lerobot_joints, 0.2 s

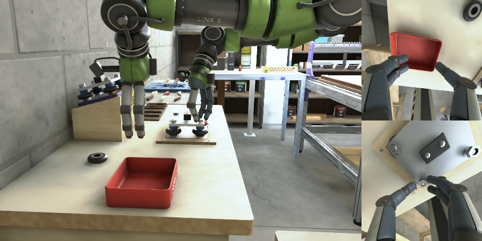R joints -20 16 71 36 -66 114, 547 11 76, 0 0 -100, -22 -98 0, 21, tips 0 -20 145, 12 19 147, -12 19 146. L joints 25 18 76 40 -96 90, 559 368 131, 0 0 -100, 37 -93 0, 54, tips 0 36 145, 12 -35 146, -12 -35 146. Torso joints 829. Base. Camera 247 897 291, 37 -90 -24, -93 -38 0
{"right_j1.pos": -20.0, "right_j2.pos": 15.7, "right_j3.pos": 70.6, "right_j4.pos": 36.0, "right_j5.pos": -66.5, "right_j6.pos": 113.8, "right_grip.pos": 17, "right_thumb_x.pos": 0.0, "right_thumb_y.pos": -19.7, "right_thumb_z.pos": 145.2, "right_index_x.pos": 11.5, "right_index_y.pos": 18.6, "right_index_z.pos": 146.8, "right_middle_x.pos": -11.5, "right_middle_y.pos": 18.6, "right_middle_z.pos": 146.3, "left_j1.pos": 25.2, "left_j2.pos": 18.2, "left_j3.pos": 76.3, "left_j4.pos": 40.1, "left_j5.pos": -95.6, "left_j6.pos": 90.4, "left_grip.pos": 42, "left_thumb_x.pos": 0.0, "left_thumb_y.pos": 35.9, "left_thumb_z.pos": 145.4, "left_index_x.pos": 11.5, "left_index_y.pos": -34.7, "left_index_z.pos": 146.5, "left_middle_x.pos": -11.5, "left_middle_y.pos": -34.7, "left_middle_z.pos": 146.5, "t1.pos": 829.1, "forward.pos": 0.0, "left.pos": 0.0, "turn_left.pos": 0.0}

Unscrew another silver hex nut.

{"right_j1.pos": -20.0, "right_j2.pos": 16.1, "right_j3.pos": 69.0, "right_j4.pos": 36.4, "right_j5.pos": -66.0, "right_j6.pos": 112.8, "right_grip.pos": 10, "right_thumb_x.pos": 0.0, "right_thumb_y.pos": -16.3, "right_thumb_z.pos": 145.2, "right_index_x.pos": 11.5, "right_index_y.pos": 14.3, "right_index_z.pos": 146.7, "right_middle_x.pos": -11.5, "right_middle_y.pos": 15.1, "right_middle_z.pos": 146.3, "left_j1.pos": 25.2, "left_j2.pos": 18.2, "left_j3.pos": 76.2, "left_j4.pos": 40.1, "left_j5.pos": -95.6, "left_j6.pos": 90.4, "left_grip.pos": 43, "left_thumb_x.pos": 0.0, "left_thumb_y.pos": 36.2, "left_thumb_z.pos": 145.4, "left_index_x.pos": 11.5, "left_index_y.pos": -34.4, "left_index_z.pos": 146.6, "left_middle_x.pos": -11.5, "left_middle_y.pos": -34.4, "left_middle_z.pos": 146.6, "t1.pos": 829.1, "forward.pos": -0.1, "left.pos": -0.1, "turn_left.pos": 0.0}
